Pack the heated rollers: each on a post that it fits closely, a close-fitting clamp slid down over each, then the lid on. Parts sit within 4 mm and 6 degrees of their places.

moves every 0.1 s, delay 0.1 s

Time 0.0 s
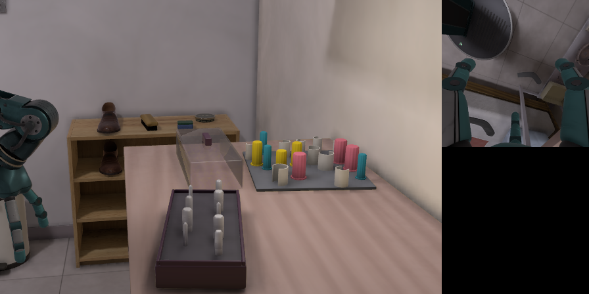C517 R399620493500600500600500502148t500416653i573542653m427542653e357535492

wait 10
R500499500t500506500i495497500m505497500
R500498500t500512500i490494500m510494500
Rt500511500i490494500m510494500
Rt500509500i491495500m509495500
Rt500506500i491495500m509495500
Rt500505500i491495500m509495500
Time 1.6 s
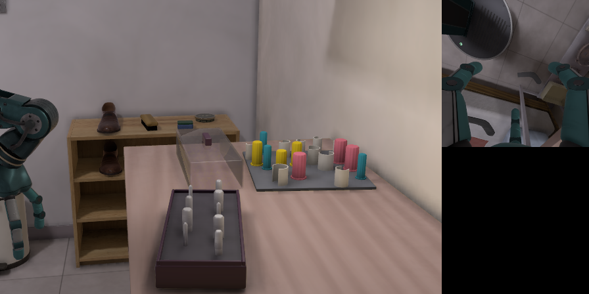C517 R399619493500600500600500502123t500430653i560535653m440535653e356535492

Rt500505500i491495500m509495500
Rt500507500i491495500m509495500
R501499500500499500500t500508500i491495500m509495500
R504498500501497498500t500508500i490494500m510494500
R509496501503495496500t500508500i490494500m510494500
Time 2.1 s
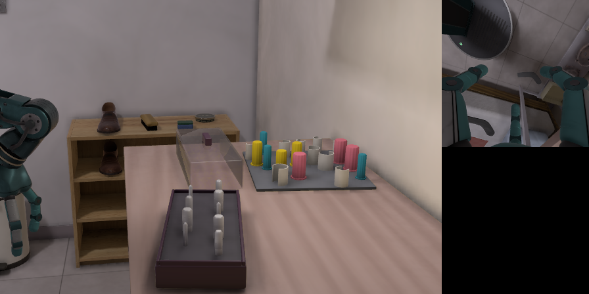C517 R400619493500600500600500503096t500440653i547527653m453527653e356535492

R513493501504492495500t500508500i490494500m510494500
R517490501505489494500t500508500i490494500m510494500
R521488501506486492500t500508500i489494500m511494500
R523485501507484491500t500511500i489494500m511494500
R524481501507481490500t500512500i495497500m505497500
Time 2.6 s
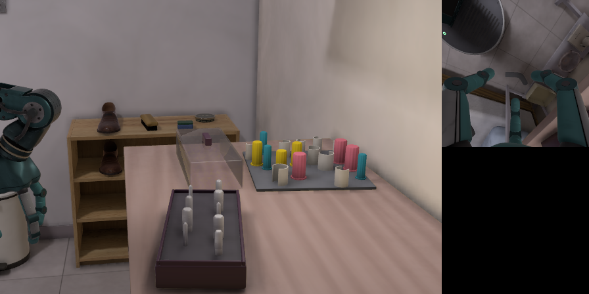C517 R409614494511599511597487522064t500452653i532518653m468518653e357535492

R524477500506478489500t500513500i495497500m505497500
R523474499505476489500t500512500
R521471497504474489500t500508498i487493496m513493496
R518469495502472490500t500502500i499499500m501499500
R515468493500471490500t500502500
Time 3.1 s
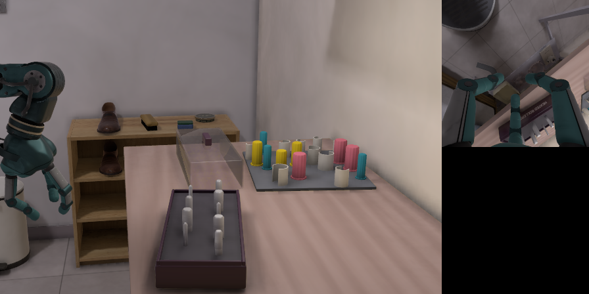C517 R421600494521594529574466558036t500470652i521512651m479512651e357535491

R512467490499470491500i505503501m495503501
R507467487497470492500
R504467485494470493500
R500467483492471495500
R497468480491472496500
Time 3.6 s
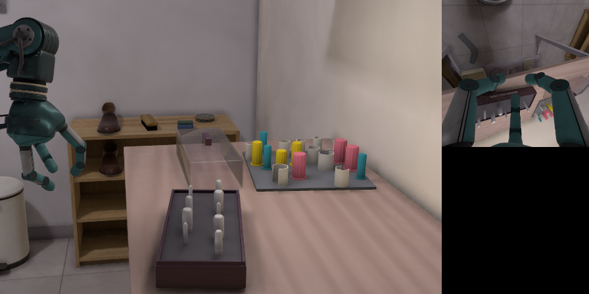C517 R426582488516593534526463589042t500471653i525515652m475515652e357535490

R495470478490474498500
R493471477489476499500
R492473477488478500500
R490475477488481501500
R490477479488483501500
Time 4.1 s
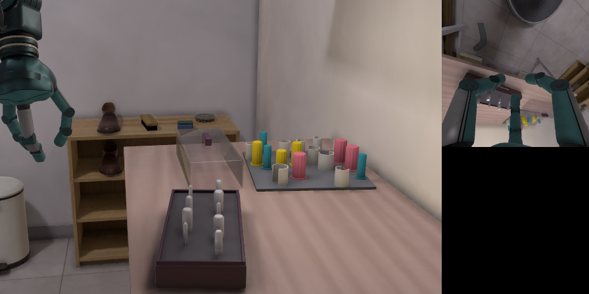C517 R423566475507598520482482597042t500471653i525515652m475515652e357535489

R490479480489486502500
R491482483491489502500
R492485486492491502500
R494488489494493502500
R496492492496495502500
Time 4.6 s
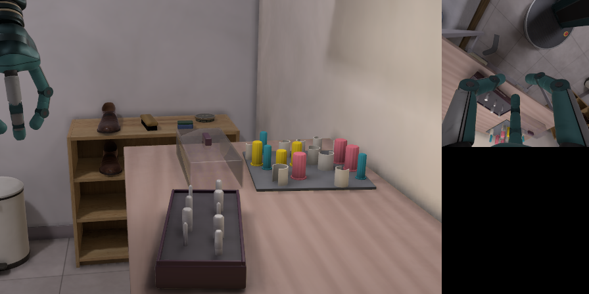C517 R418556465501600503461498592042t500471653i525515652m475515652e356535489

R498495496497497501500
hold
R500500500500500500500
hold
hold
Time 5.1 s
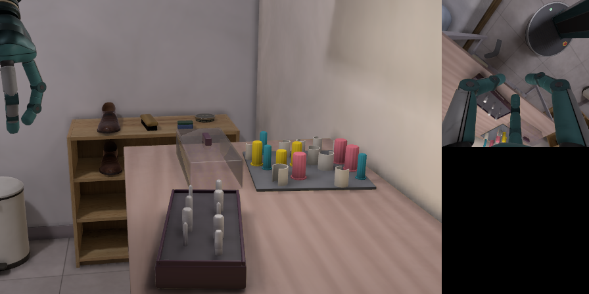C517 R417554463500600500457500590042t500471653i525515652m475515652e357535488

R500501500
R500505500e500505500
R500511500e500512500
R500518500e500518500
R500524500e498521500
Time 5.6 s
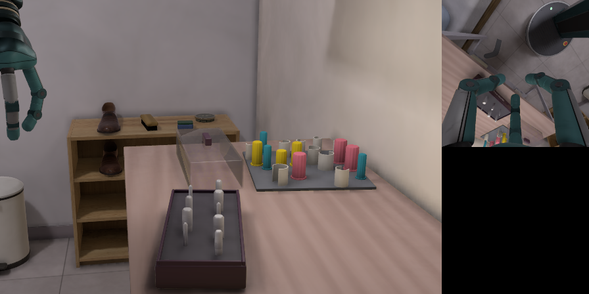C517 R417559463500600500458500591042t500471653i525515652m475515652e356539488

R500527500e496522501
R500524500e498521500
R500520500e500521500
R500520500e500521500
R500519500e500521500
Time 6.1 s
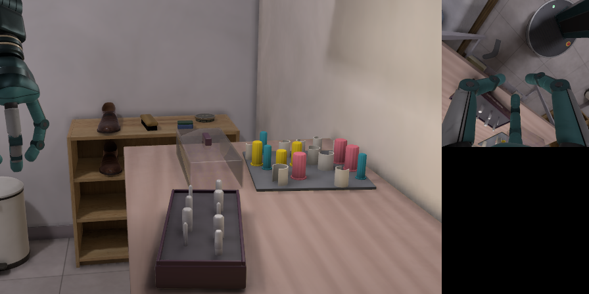C517 R417572463500600500458500591042t500471653i525515652m475515652e355551489

R500520500e500521500
R500521500e500521500
R500520500e500521500
R500515500e503520499
R500507500e504513499
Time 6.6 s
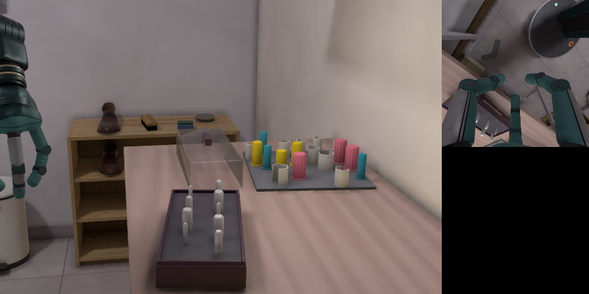C517 R417582463500600500458500591042t500471653i525515652m475515652e356562489

hold
hold
hold
hold
hold
B501500503
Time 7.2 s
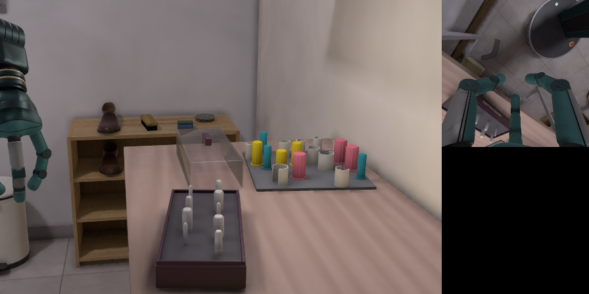C517 R417582463500600500458500591042t500471653i525515652m475515652e357563488

B504500511
B509500522
R501501501 B513500533
B517501542
B520501550
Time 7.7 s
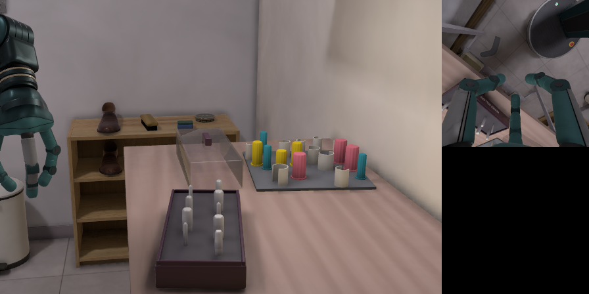C517 R423582471500600500451500587042t500471653i525515652m475515652e362563492

R501500501 B523501557
B526501564
R500500501 B528502570
B530502575
B531502577
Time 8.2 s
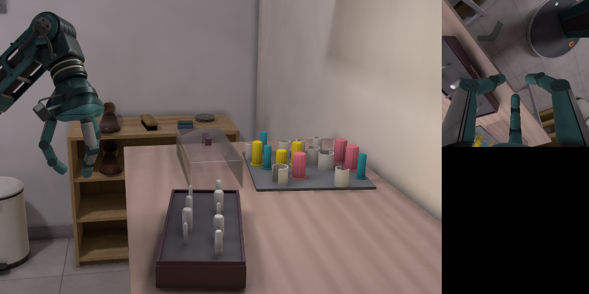C517 R438582498500600500432500573042t500471653i525515652m475515652e374563506

R500500501 B532502579
B532503581
B532503580
B531503576
B530502572
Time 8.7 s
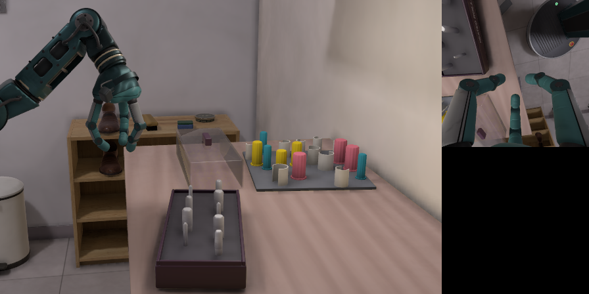C517 R448582537500600500413500550042t500471653i525515652m475515652e385563525

B528502568
B525502563
B522502556
B520501548
B516501539
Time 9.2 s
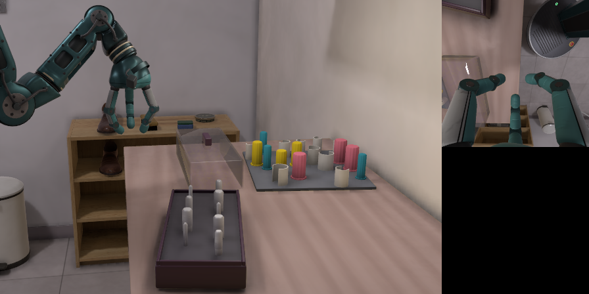C517 R447582569500600500404500527042t500471653i525515652m475515652e389563541

R500500499 B512501530
B508501521
R500499498 B504501511
R500499498 B504501501
B510501491
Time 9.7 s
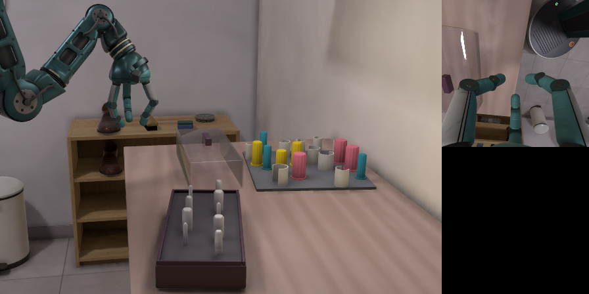C517 R445582580500600500402500519042t500471653i525515652m475515652e389563546

B521500479
B532500467
B541499457
R503502502 B549498449
B556497441
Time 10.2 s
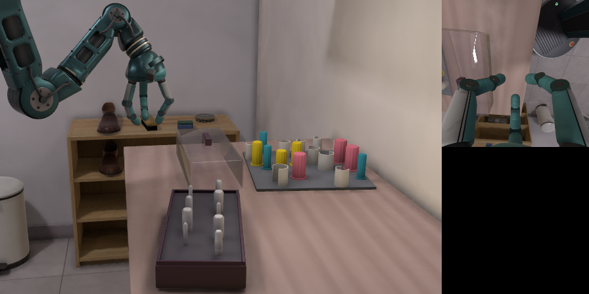C517 R460582584500600500404500528042t500471653i525515652m475515652e404563557

B561496437
B565496434
R502501500 B568495433
B568495432
B566495435
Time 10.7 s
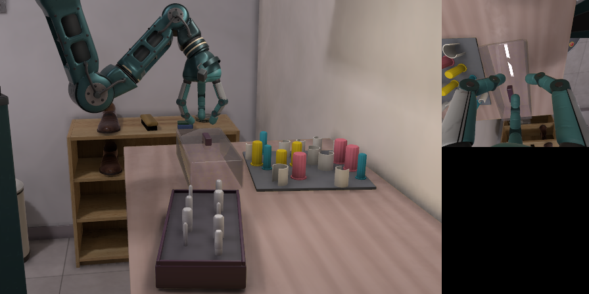C517 R496582585500600500414500550042t500471653i525515652m475515652e436563573

B564495439
B559496444
B553496451
B546497458
B537498467
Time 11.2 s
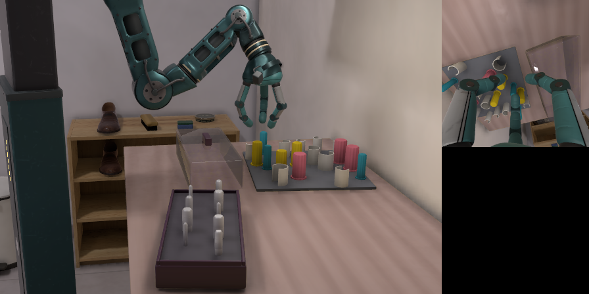C517 R529583579500600500427500568042t500471653i525515652m475515652e466563580

R498499500 B527498477
B517499485
R497498500
hold
R498499500
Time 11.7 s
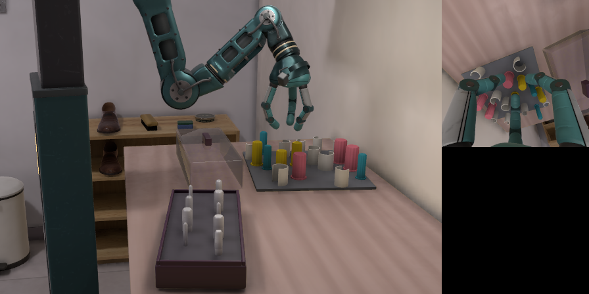C517 R540583576500600500431500572042t500471653i525515652m475515652e474563581

hold
hold
hold
hold
hold
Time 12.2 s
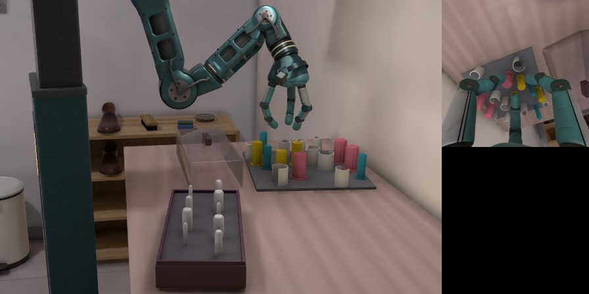C517 R539583576500600500431500572042t500471653i525515652m475515652e474563581

hold
R502495505t500499500i501500500m499500500 B500500500
R505493512500501500500
R508501524500504500500
R511511533500507500500
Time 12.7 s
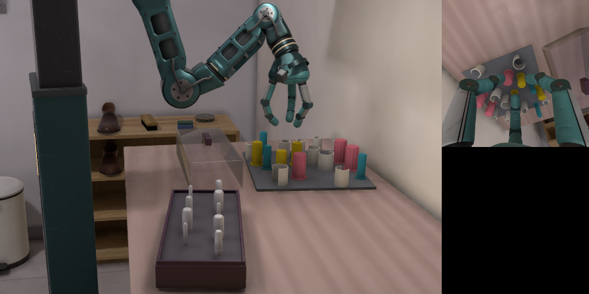C517 R540581579500600500432500573043t500470653i526515652m474515652e477562583

R513518538500509500500
R513522540500511500500
R513523541500511500500
R513522540500511500500
R513521537501510499500
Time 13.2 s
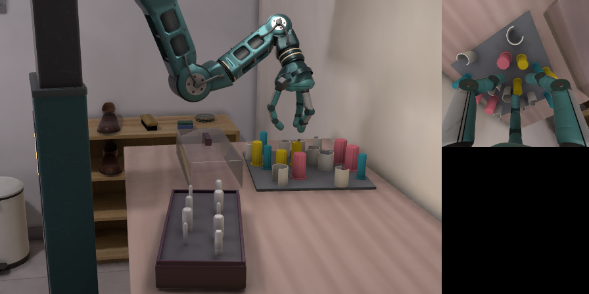C517 R547592601500600499446500584043t500470653i526515652m474515652e483559592

R511520532501508499500
R507517522
R504513511
R501507504
R500502501
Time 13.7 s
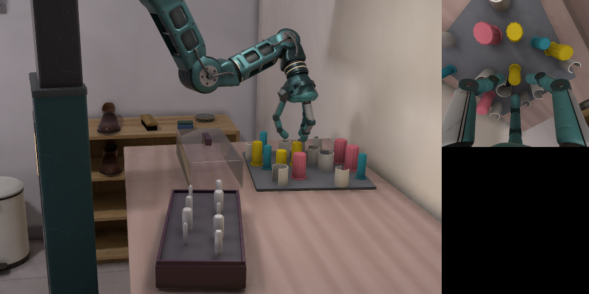C517 R551601613500600500455500589043t500470653i526515652m474515652e487557597

R500500500500500500500
hold
R500501499t500503500i498499500m502499500
R500507498t500505500i496498500m504498500
R501513498t500505500
R501515499t500505500i496498500m504498500
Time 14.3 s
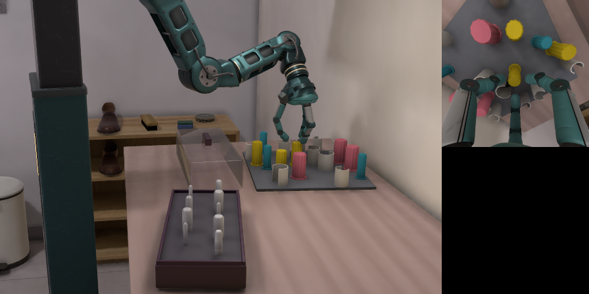C517 R551603613500600500455500589038t500473653i524514652m476514652e486557596

R500513499t500505500i496498500m504498500
R499508500t500505500i496498500m504498500
Rt500505500i496498500m504498500
Rt500505500i496498500m504498500
R500498500t500505500i496498500m504498500
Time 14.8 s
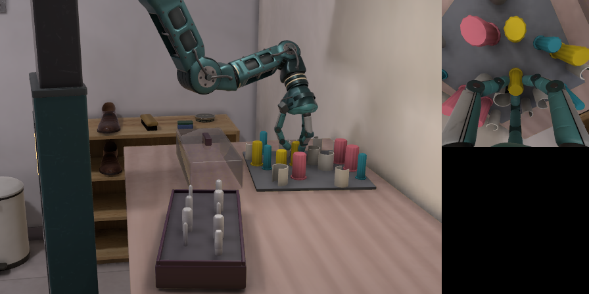C517 R551607613500600500455500589025t500480653i519511652m481511652e486557596

R501492500t500503499i497498499m503498499
R501484499t500506497i492495496m508495496
R499471497t500510494i487492492m513492492
R496462492500499501500t500511494i486492492m514492492
R491465476
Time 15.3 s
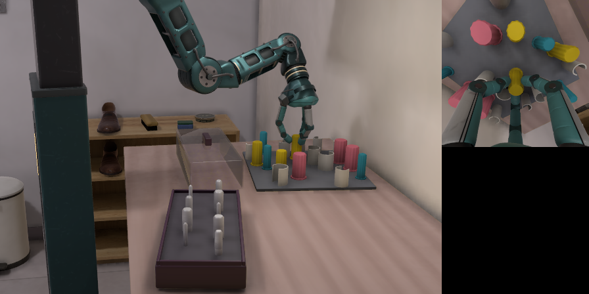C517 R551598612500600500454500589022t500482652i517510652m483510652e487557596

R486474461500499500500
R482484452500500500500i487493494
R481491449500502500500
R481496448499505501500
R482498449499507501500
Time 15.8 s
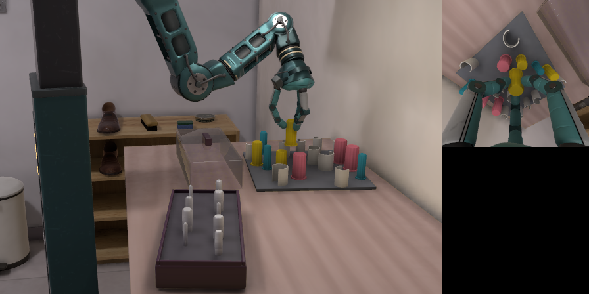C517 R543587589500600501455500590022t500482652i517510652m483510652e479562585

R482498448499508500500
R481498448499507500500
R481498449499506500500
R481498449500505500500
R481498448500504500500
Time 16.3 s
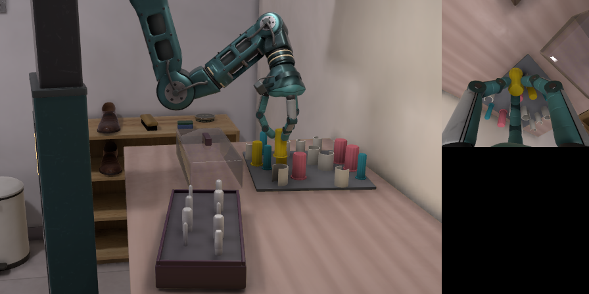C517 R533586561500600500467500594022t500482652i517510652m483510652e471564577

R481498448499504500500
R481498449499504501500
R482498449499504501500
R482498448499504500500
R481498448499504500500
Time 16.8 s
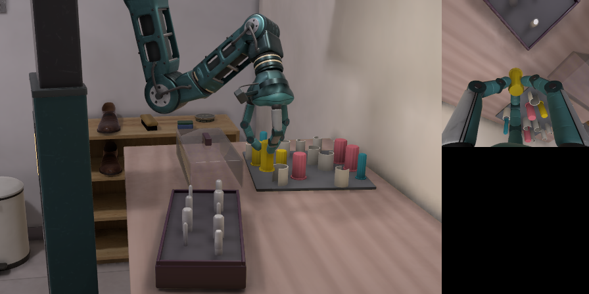C517 R523585533499600501474499597022t500482652i517510652m483510652e469564571

R481498448499504500500
R481498449499504500500
R482497449499504500500
R482497448499504500500
R481498449499504500500
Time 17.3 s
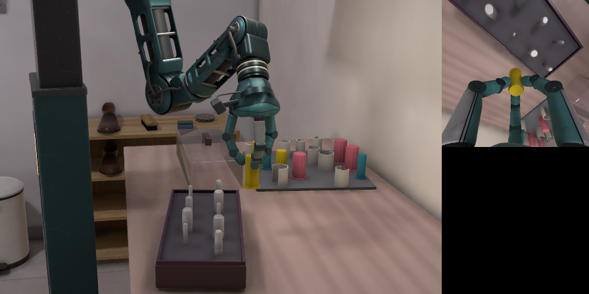C517 R513584504500600501482499598022t500482652i517510652m483510652e472562559

R481498449499504500500
R481498449499504500500
R481498449499504500500
R482498451499504500500
R484499456499504500500
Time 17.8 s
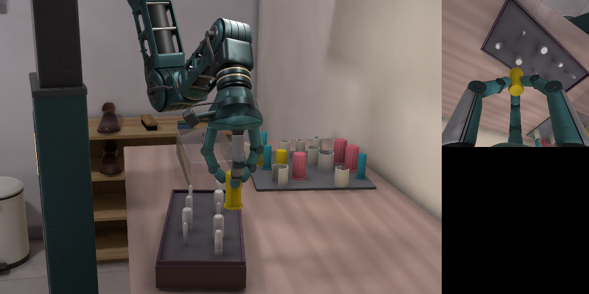C517 R504583476500600500489500599022t500482652i517510652m483510652e473556543

R489503468
R493507482
R497505493
hold
hold
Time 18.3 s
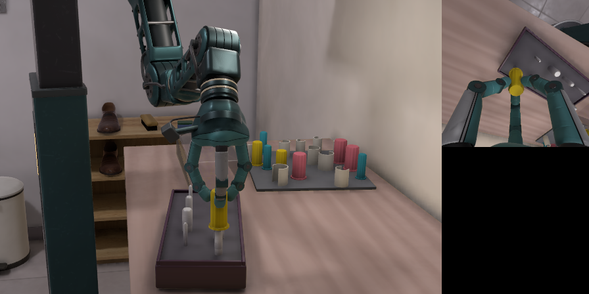C517 R499585464500600500492500600022t500482652i517510652m483510652e473553537

R500500500
R500501500
R500503501500501501500
R500506501501501501500
R500512501
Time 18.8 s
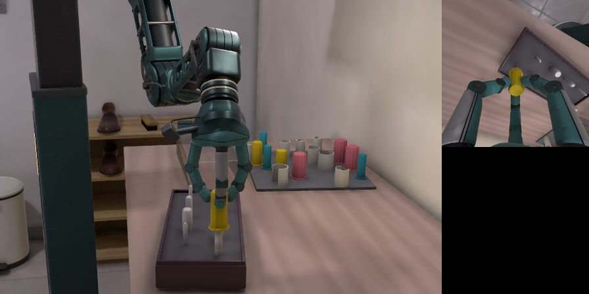C517 R499586464499600500492500600022t500482652i517510652m483510652e473553537

R500517500
R500522500
R500523500
R500518501
R500512501
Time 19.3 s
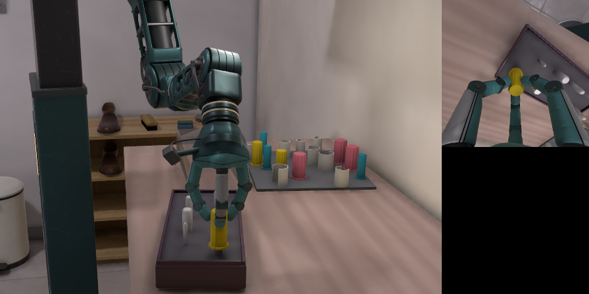C517 R499596464499600501493499600022t500482652i517510652m483510652e472554540

R500506500
R500502500
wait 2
Rt500505498i493496497m507496497
R500500501t500499500i499500500m501500500
Ri501500500m499500500
R500499500t500499500i501501500m499501500
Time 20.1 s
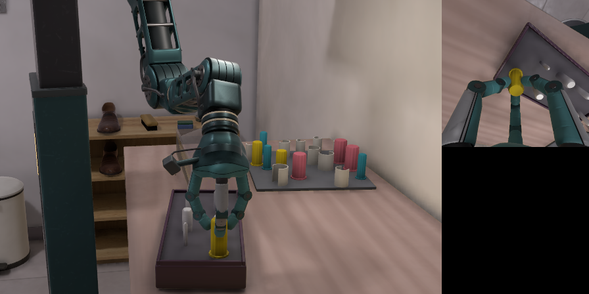C517 R499598464499600500493500600024t500481652i518511652m482511652e472555540

R500490500t500498500i502501500m498501500
R502481503500499500500t500497500i502501500m498501500
R512478515t500493500i505503500m495503500
R522482529500498500500i504502500m496502500
R529491539500496500500
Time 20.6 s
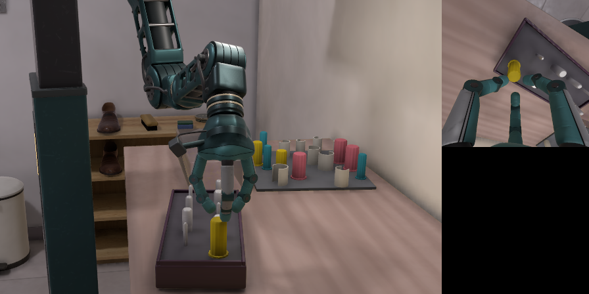C517 R504590470499600500491500600035t500474652i523513652m477513652e473555542

R532498543500494500500
R533502544501494500500
R532503543501495500500
R533503543500495500500
R533503544500494500500
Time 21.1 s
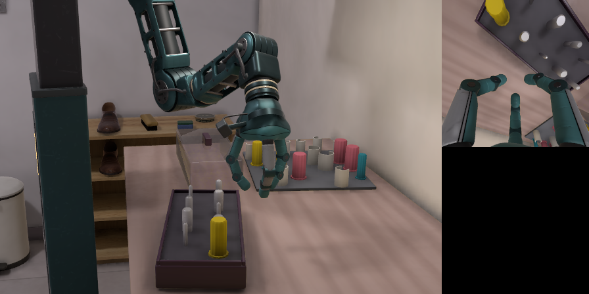C517 R521590494499600500481500598038t500473652i524514652m476514652e476559555

R533503544501494500500
R532503544501494500500
R533502544501494499500
R533503543501494499500
R533503543500495500500
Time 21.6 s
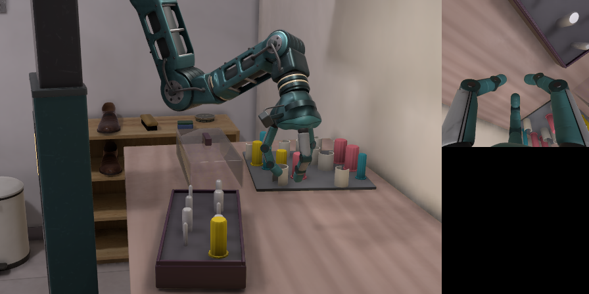C517 R539592518499600500470500595038t500473652i524514652m476514652e480560564

R533502544500495500500
R533502544501494500500
R533503544501494499500
R533503544500494499500
R533502544500494500500
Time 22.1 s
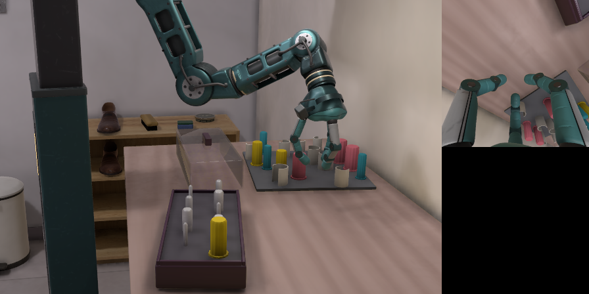C517 R556593543500600499460500591038t500473652i524514652m476514652e489558571

R533502543501494500500
R533503543501495499500
R533503544500495499500
R533502544500494500500
R533502544501494500500
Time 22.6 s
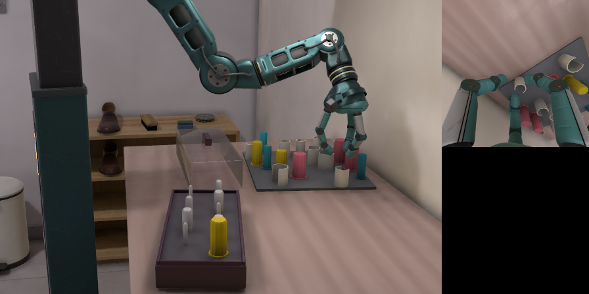C517 R574595567499600499450500587038t500473652i524514652m476514652e501551580

R533503543501494499500
R531505541500495499500
R527508536500496499500
R518512525501497499500
R509514513
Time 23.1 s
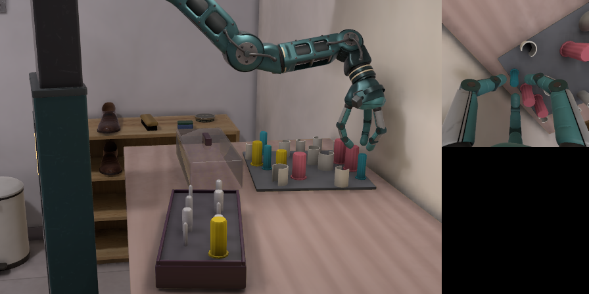C517 R589599587500600500443500582038t500473652i524514652m476514652e514540589

R503509504
hold
hold
R500500500
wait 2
R500506499t500503500i498499500m502499500
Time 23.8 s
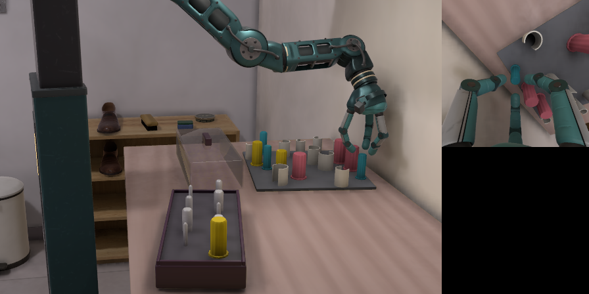C517 R589601588500600500443500582038t500473652i524514652m476514652e514539590

R499513499t500505500i496497500m504498500
R499515499
R500513500t500505500i496497500m504498500
R500507500499500500500t500505500i496497500m504498500
Rt500505500i496497500m504498500
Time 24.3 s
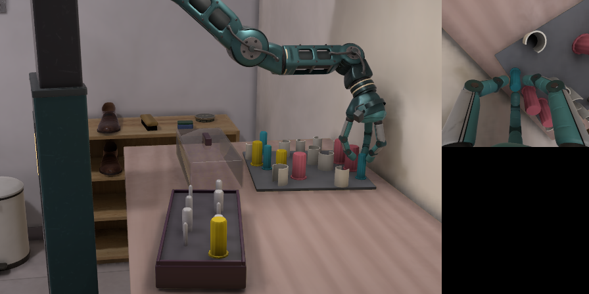C517 R589607588500600500443500582027t500479652i519511653m481511652e515539590

Rt500505500i495497500m504498500
Rt500505500i495497500m504498500
Rt500505500i495497500m504498500
R500499500t500502499i497498498m503498499
R500494500t500506497i492495495m508495496
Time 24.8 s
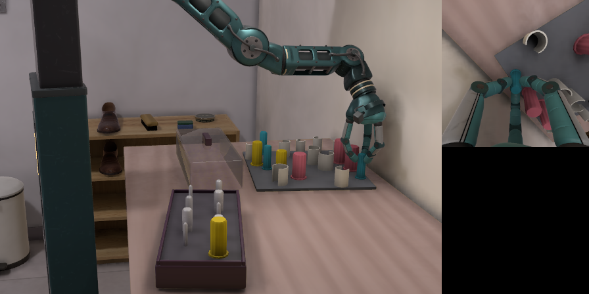C517 R589607588500600499443500582018t500484653i515509654m484509653e515539590

R500486500t500510494i487492491m513493492
R497473496t500511494i486492492m514492492
R490465490
R479469478500502501500
R470478468500504501500
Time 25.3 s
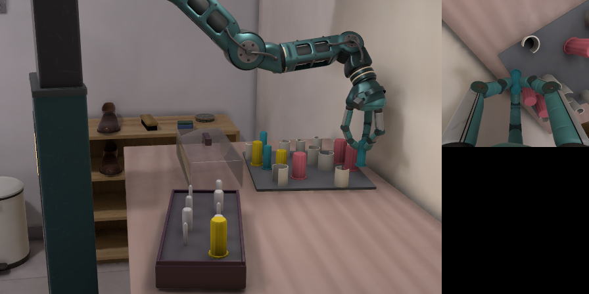C517 R586595585500600499443501582015t500485652i514508652m485509652e510544587

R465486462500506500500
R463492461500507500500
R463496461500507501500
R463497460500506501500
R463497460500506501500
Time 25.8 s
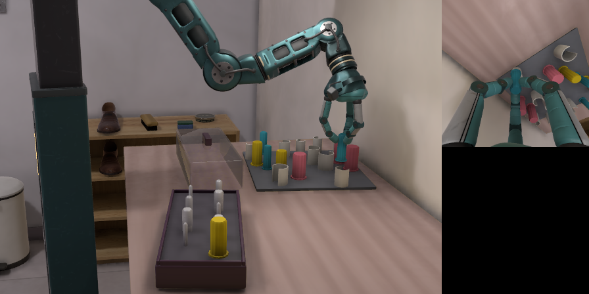C517 R568589564500600500453500588015t500485652i514508652m485509652e496555578

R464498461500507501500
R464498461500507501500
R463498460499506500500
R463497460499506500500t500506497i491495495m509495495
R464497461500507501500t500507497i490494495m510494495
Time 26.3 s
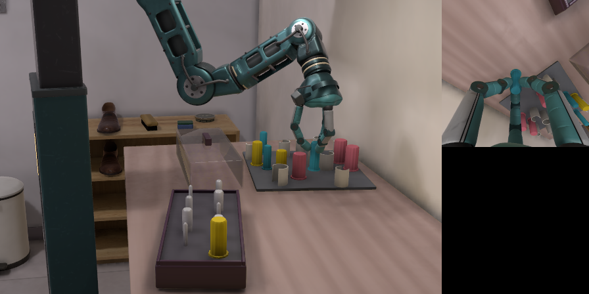C517 R548588542500600500463500593015t500485652i514508652m485509652e483560571

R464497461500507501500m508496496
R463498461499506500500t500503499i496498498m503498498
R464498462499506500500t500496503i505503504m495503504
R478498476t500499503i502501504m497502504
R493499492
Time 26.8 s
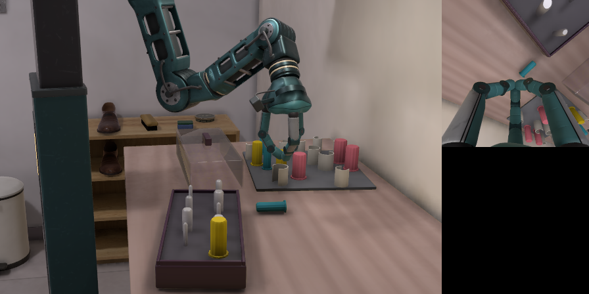C517 R529586521500600500475500597004t500489651i508505650m491505650e475562566

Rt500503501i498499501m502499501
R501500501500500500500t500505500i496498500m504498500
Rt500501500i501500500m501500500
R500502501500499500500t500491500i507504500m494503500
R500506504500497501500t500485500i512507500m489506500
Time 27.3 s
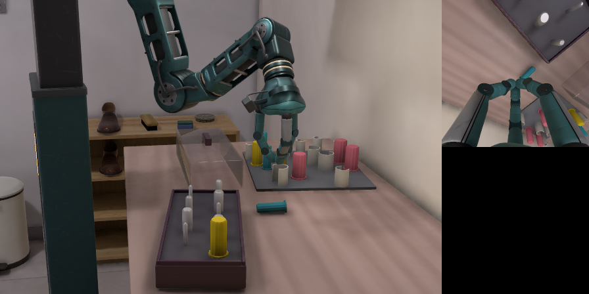C517 R529586521500600500475500597003t500491653i508505653m491505652e475562566

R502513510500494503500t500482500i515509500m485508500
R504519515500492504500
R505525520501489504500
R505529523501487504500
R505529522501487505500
